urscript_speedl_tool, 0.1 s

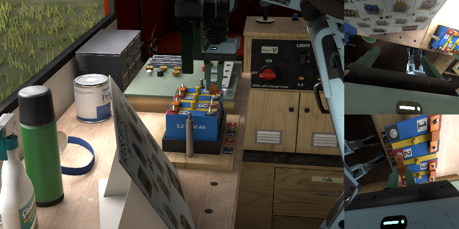R 100 500 1389, 0 100 0, -98 0 17, 18. L 34 324 1060, 0 100 0, 17 0 99, 110. Base. Camera 669, -1 39 92, 100 2 0

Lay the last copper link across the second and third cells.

speedl(in_tool([0.000, 0.001, 0.050, 0.00, 0.00, 0.00]), a=5) # right
rq_move(255) # right
speedl(in_tool([0.000, 0.000, 0.000, 0.00, 0.00, 0.00]), a=5) # left
rq_move(0) # left
set_base([0.000, 0.000, 0.00])
